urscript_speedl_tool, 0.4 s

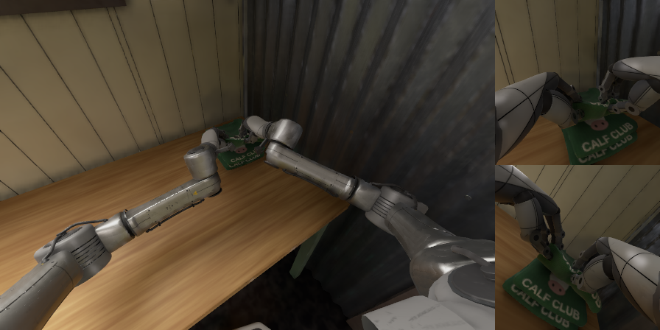R -6 487 636, -25 88 40, -53 -47 71, 0, tips 18 46 132, 26 61 136, 7 63 136, -11 57 132. L -77 488 606, 42 73 54, 42 37 -83, 3, tips 18 -46 132, 26 -64 136, 7 -65 136, -11 -58 131. Base. Head -14 45. Camera 594, 0 71 71, 100 0 0

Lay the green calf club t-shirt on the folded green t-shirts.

speedl(in_tool([0.006, -0.054, 0.045, 0.07, -0.01, -0.02]), a=5) # right
rq_move(255) # right
set_thumb([0.000, 0.000, 0.000]) # right
set_index([0.000, 0.000, 0.000]) # right
set_middle([0.000, 0.000, 0.000]) # right
set_ring([0.000, 0.000, 0.000]) # right
speedl(in_tool([-0.024, 0.045, 0.035, -0.03, -0.04, -0.05]), a=5) # left
rq_move(255) # left
set_thumb([0.000, 0.000, 0.000]) # left
set_index([0.000, 0.000, 0.000]) # left
set_middle([0.000, 0.000, 0.000]) # left
set_ring([0.000, 0.000, 0.000]) # left
set_base([0.000, 0.000, 0.000])
set_head([0.00, 0.00])
